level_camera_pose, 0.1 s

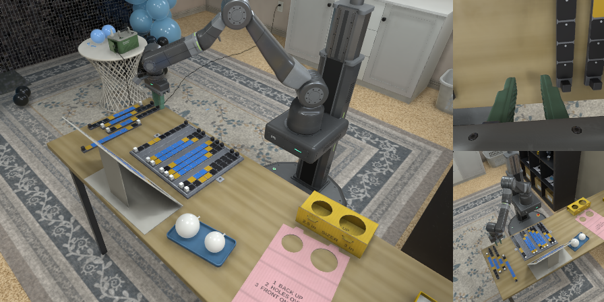R -271 783 1241, 0 100 0, -73 0 68, 27. Base. Camera 841, 1 64 77, 100 -2 0
R432696560500600500427500568027 B500500500

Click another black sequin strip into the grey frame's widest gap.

R428696570500600500427500568027
